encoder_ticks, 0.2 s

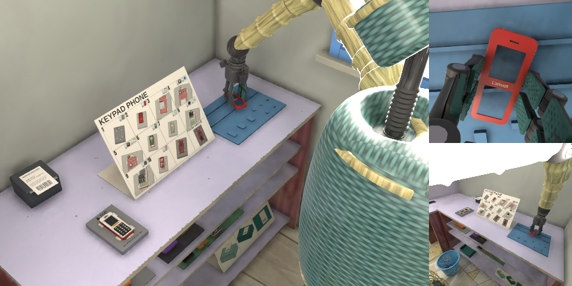R joints 115 39 8 74 -38 -42 21, 798 -624 49, 1 0 -100, -42 -91 0, 49. Torso joints 742. Camera -106 826 1264, 43 -62 -65, -82 -58 1
3355,2495,2142,2893,1621,1574,2282,49,742

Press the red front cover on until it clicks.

3391,2485,2121,2941,1614,1588,2301,40,742
